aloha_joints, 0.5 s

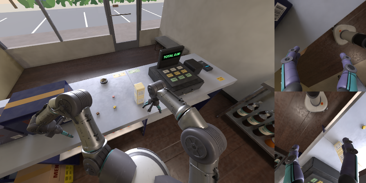R joints 143 -12 49 66 -21 -81 -39, 321 52 295, 0 0 -100, 0 100 0, 83, tips 0 -50 96, 8 49 97, -8 49 97. L joints 147 23 -98 116 46 -57 -37, 33 467 204, 3 1 -100, 3 -100 -1, 81, tips 0 46 96, 8 -45 97, -8 -45 97. Torso joints 383. Camera 51 30 758, 59 25 -77, 39 -92 0
[2.571, 0.396, -1.706, 2.018, 0.806, -0.989, -0.642, 0.97, 0.000, 0.046, 0.096, 0.008, -0.045, 0.097, -0.008, -0.045, 0.097, 2.492, -0.216, 0.861, 1.146, -0.361, -1.413, -0.689, 1.00, 0.000, -0.050, 0.096, 0.008, 0.049, 0.097, -0.008, 0.049, 0.097, 0.383]

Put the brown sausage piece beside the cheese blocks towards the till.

[2.625, 0.285, -1.632, 2.095, 1.012, -0.968, -0.476, 0.57, 0.000, 0.032, 0.096, 0.008, -0.025, 0.097, -0.008, -0.025, 0.097, 2.556, -0.040, 0.813, 1.368, -0.400, -1.340, -0.742, 1.00, 0.000, -0.050, 0.096, 0.008, 0.049, 0.097, -0.008, 0.049, 0.097, 0.383]
